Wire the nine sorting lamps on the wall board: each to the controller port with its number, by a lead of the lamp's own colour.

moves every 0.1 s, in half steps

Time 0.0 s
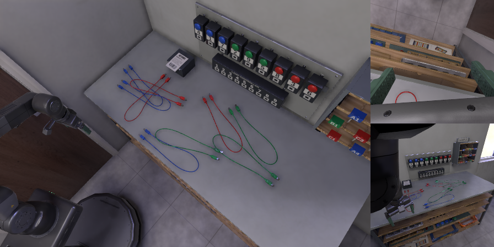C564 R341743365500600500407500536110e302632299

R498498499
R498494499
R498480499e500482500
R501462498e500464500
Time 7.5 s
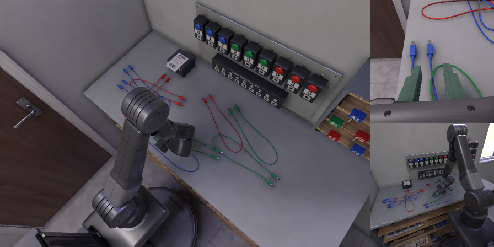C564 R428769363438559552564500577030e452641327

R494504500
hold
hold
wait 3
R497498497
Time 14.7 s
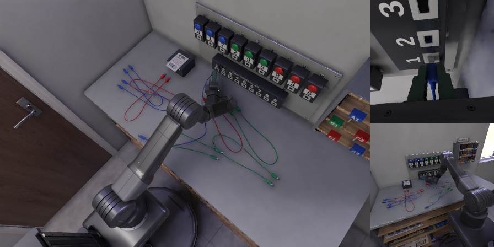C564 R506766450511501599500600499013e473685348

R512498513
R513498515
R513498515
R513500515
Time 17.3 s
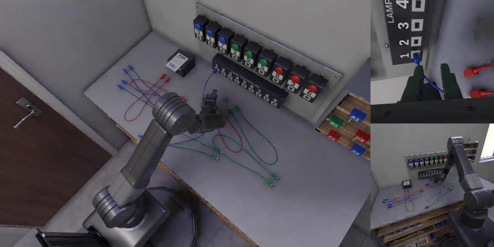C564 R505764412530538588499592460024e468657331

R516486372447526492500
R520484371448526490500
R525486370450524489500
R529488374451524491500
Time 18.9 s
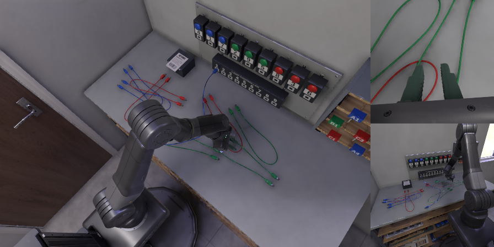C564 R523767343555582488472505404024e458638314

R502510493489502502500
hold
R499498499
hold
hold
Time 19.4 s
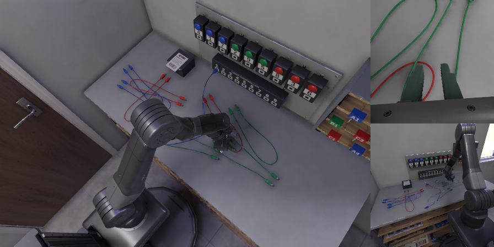C564 R523769342554582483471500404024e459639316

R499536499
R499570499
R499572501
R497554500
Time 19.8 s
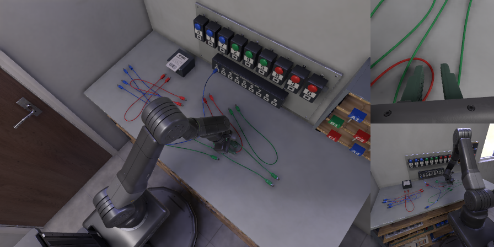C564 R524780342554582483471500404024e465647321

R496536498
R497524500
R499510499
R499504499
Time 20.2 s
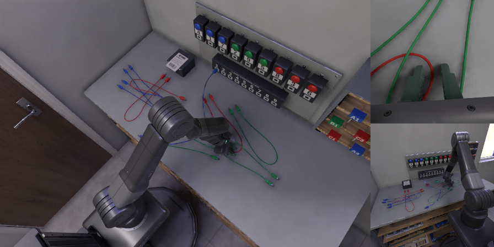C564 R523786342555582483471500404024e467650324

hold
R499504499500500500494
hold
hold
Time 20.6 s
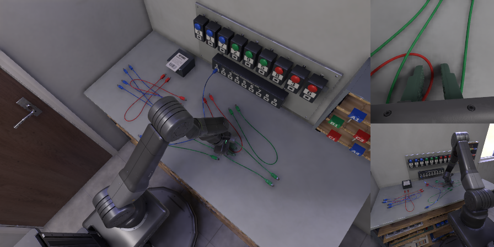C564 R523786342555582483471500404024e467651324

hold
hold
R499504499500500500494
hold
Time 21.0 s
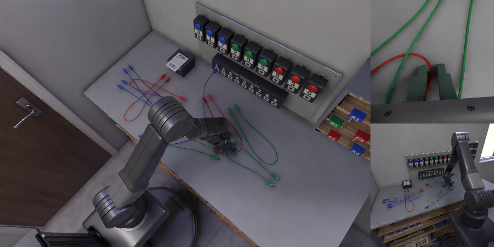C564 R523786342555582483471500404014e467651324

R500504500501500501495
hold
R500504500500500500497
hold
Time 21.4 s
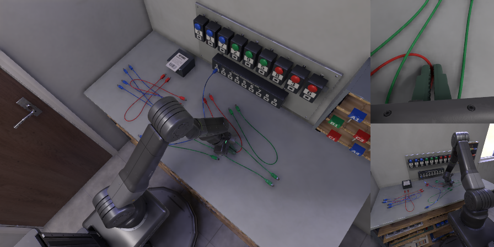C564 R523786342555582483471500404004e467651324

R500504500500500500497
hold
hold
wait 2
R505492476499502499504
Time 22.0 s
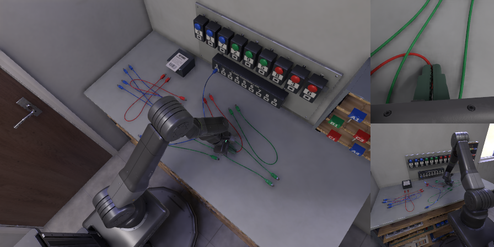C564 R523786342555582483470500404002e467651324

R512484451496506498500
R514484436494506500500
R515490433494506500500
R517494433494506500500
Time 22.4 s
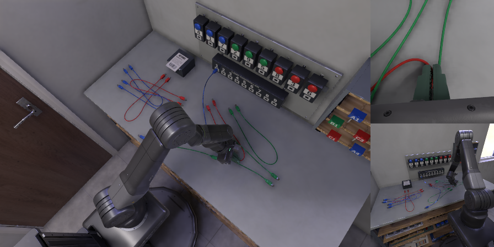C564 R527783328555581477466496406002e469648318

R517496433496506501500
R515496433496504501500
R515496433
R517496433497502500500
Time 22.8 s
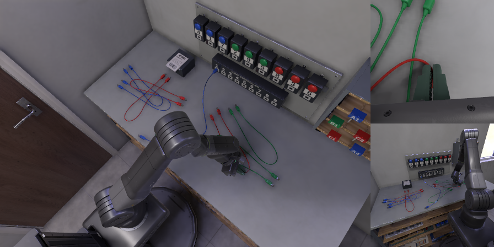C564 R531783315553580474464494407002e473647310

R516496434497504500500
R513506445499502501500
R508518461500498503522
R504514480
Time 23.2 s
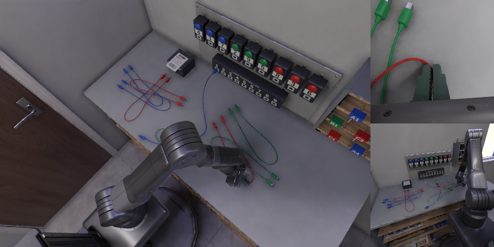C564 R534785302552581473464492407002e476648303

hold
R497498500
hold
hold
R497494500
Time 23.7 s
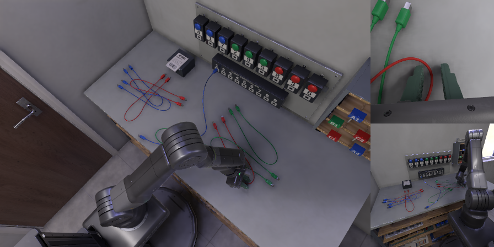C564 R534785302552581473464492407024e477648302

R497470500
R497448500
R497458500
hold
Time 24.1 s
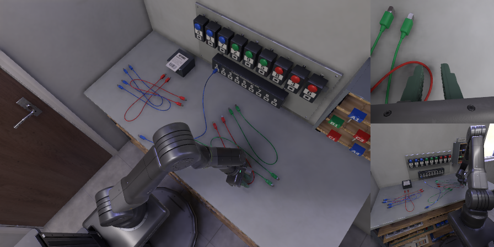C564 R534778302552581473464492407024e472643300

hold
hold
R481482512502508496506
R462466526502516493500
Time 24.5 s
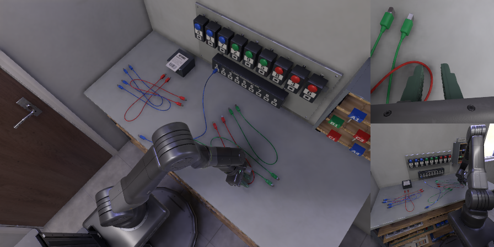C564 R533777303552581472461493408024e471642300

R440458544500512492500
R427462556500506494500
R419466563500500494500
R418468564500496494500
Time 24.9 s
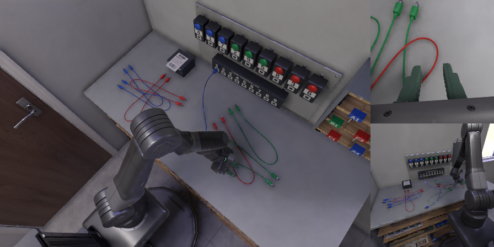C564 R518768315555578470456496410030e458636308

R418470564502494496500
R418474564502494496500
R418478567500492494500
R420482567500492494500
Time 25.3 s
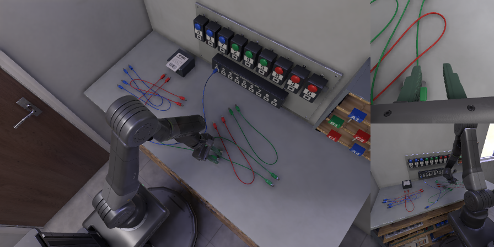C564 R503763327559576472460498408030e445631315

R425492563502496493500
R435504554500502492500
R463520531499510493500
R491532511497516494500
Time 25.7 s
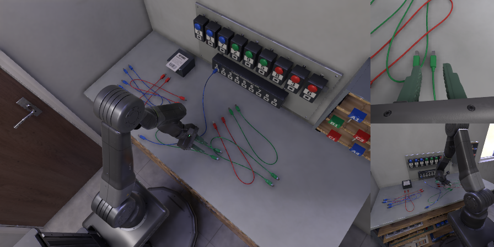C564 R487763341563572472459500409030e437633325

R503524500497512497500
hold
R499498496
hold
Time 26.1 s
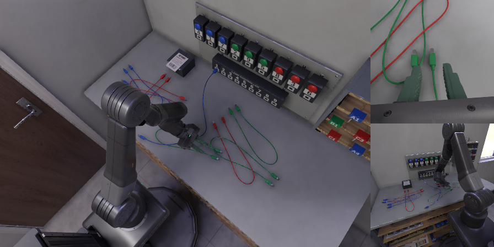C564 R487766341563571468455500411030e439636329

R504504496500500500496
R528528486
R548552475500502500500
R548560475
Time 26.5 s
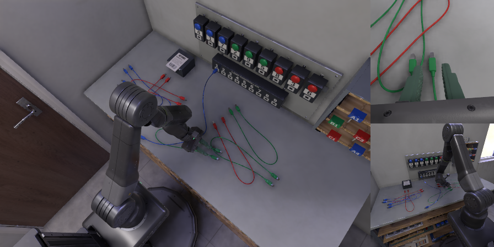C564 R493773338563571467454499411026e445641332

R534556480
R519544488501500499500
R509532492
R502520496
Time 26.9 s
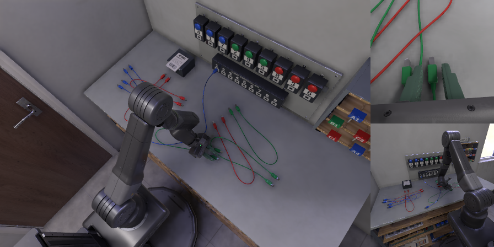C564 R499783335563571467454500411026e453649336

R499512499
R500506500
hold
hold
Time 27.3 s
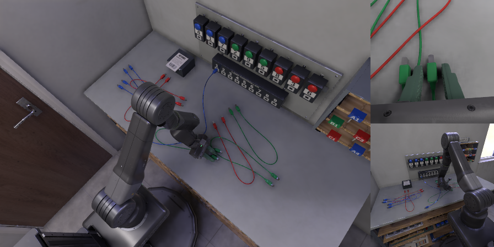C564 R499785335563571467454500411026e454651338

R499498499500500500474
hold
hold
hold
hold
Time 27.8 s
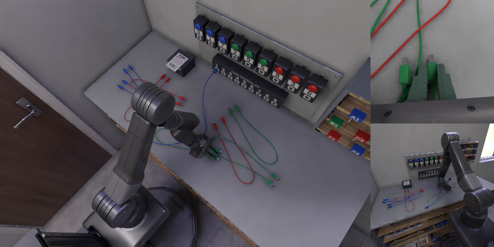C564 R499785335563571467454500411013e454651338

hold
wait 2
R497470500504500502500
R498440504513498502500
R498432515529494506500
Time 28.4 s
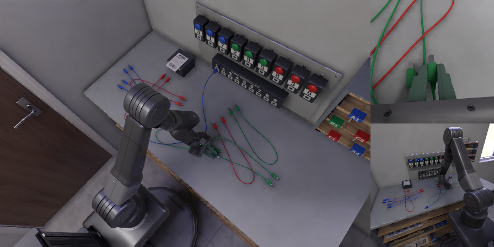C564 R499777337562574473455506411013e451644332

R499440531543490509500
R499450552551486508500
R498460572552482510500
R498470591550478511500
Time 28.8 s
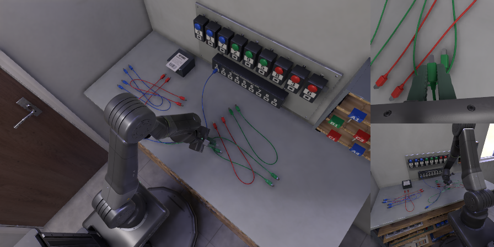C564 R498767350557582509463535414013e445632317

R498480605549474509500
R499490617549472509500
R500496625548470511500
R501500626545470511500
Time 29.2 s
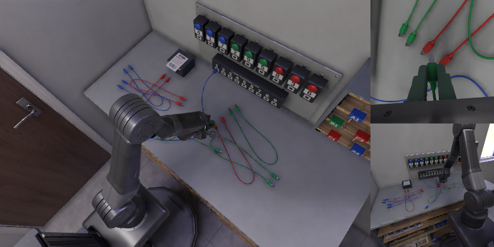C564 R498765375545575548476562425013e448633317

R503504625545472511500
R504506623543472509500
R505506622545470508500
R508506622546470506500
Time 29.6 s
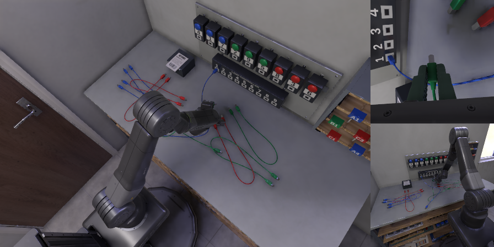C564 R500766403527557578486582445013e459644325

R513506618547470504500
R517504611548472502500
R523502603548472499500
R526500588547474495500
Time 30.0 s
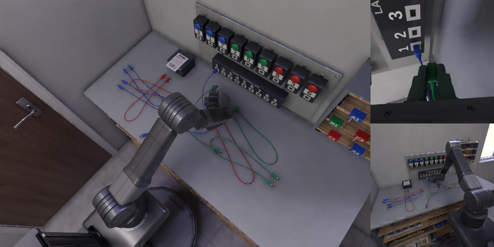C564 R504766427508526596494597475013e471664335

R526498571544478495500
R524496551536482495500
R520498534527486494500
R511498515516492497500
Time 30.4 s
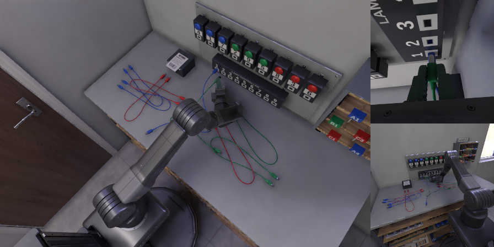C564 R509766437495502600500600498013e479682340

hold
hold
R497500500
hold
hold
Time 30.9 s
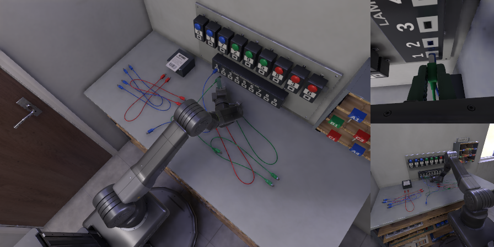C564 R510765437495501600500600499013e480684340

hold
R497500500
hold
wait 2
R511498512501500499500
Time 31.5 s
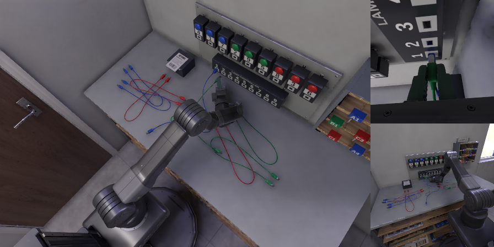C564 R510766437495501600500600499013e480684341

R519496524
R517498522501500499500
R512498513
R512498510
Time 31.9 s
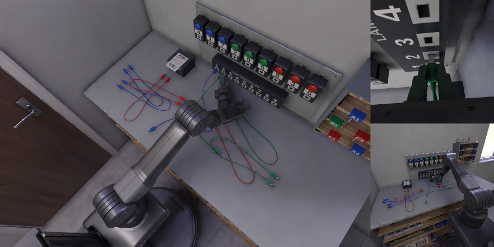C564 R514766442495500600501600500013e480688342

R511498512
R513498515
R513498515
R512498513
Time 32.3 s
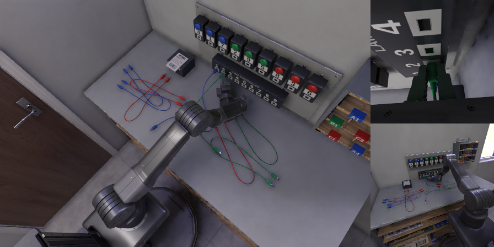C564 R515765444494500600500600500013e481690343

R509498510
R509498510
hold
R505498506
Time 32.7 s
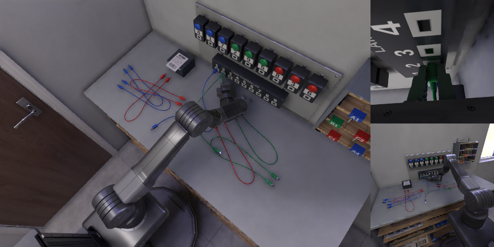C564 R515765444494500600500600500013e481691343

R503498503
R499498499
R497498497
R496498496
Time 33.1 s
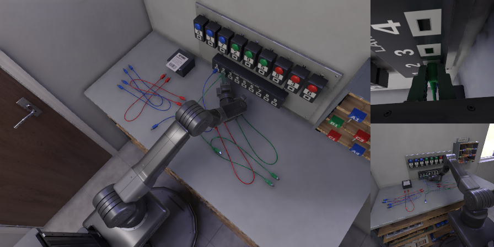C564 R515765444495500600500600500013e481690343

hold
hold
R497498497500500500517
hold
hold
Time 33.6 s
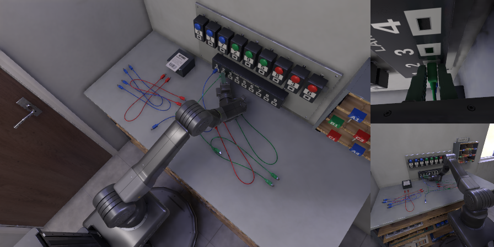C564 R515765444495500600500600500016e481689343

R498498491
R500498465
R502498431
R501498415491506502500
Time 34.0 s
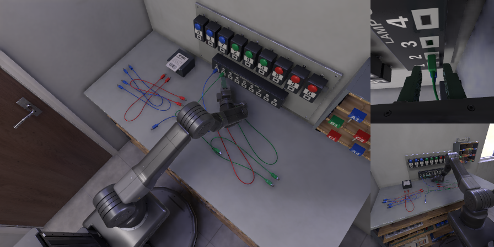C564 R516766434496501600500600499030e482687339

R498498418481516503500
R486498437469526504500
R474500456457530504500
R457498471452530501500
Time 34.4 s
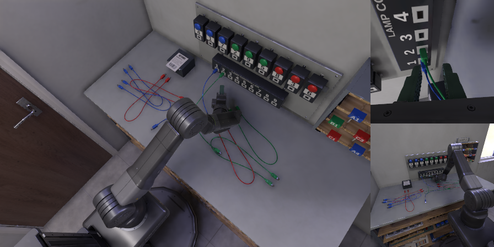C564 R512766421515526595495596474030e477669333

R446496479451528496500
R435492488451524493500
R427490496452520492500
R419490506455518489500
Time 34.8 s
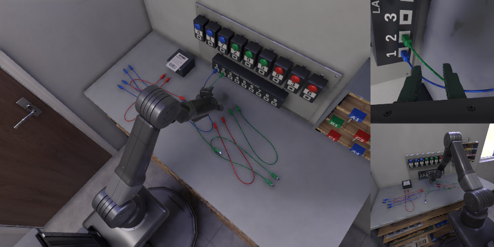C564 R498764419532556576492582443030e458650334

R413490511458514487500
R410490517460512485500
R410490520460512485500
R410490523462512485500
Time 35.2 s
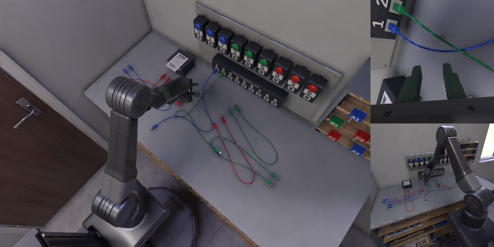C564 R478762424546572553494562421030e438643339

R411492524464512487500
R415494523464514487500
R423496522465516486500
R431498519467520487500
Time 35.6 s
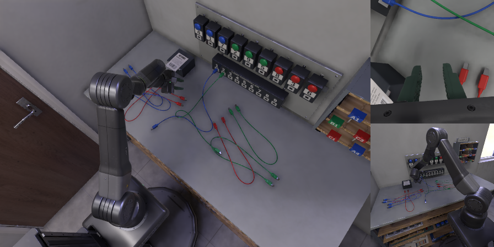C564 R460761429558577527490540409030e423645348

R438500515465522488500
R447506510467526490500
R459510502467530490500
R475514496466534493500
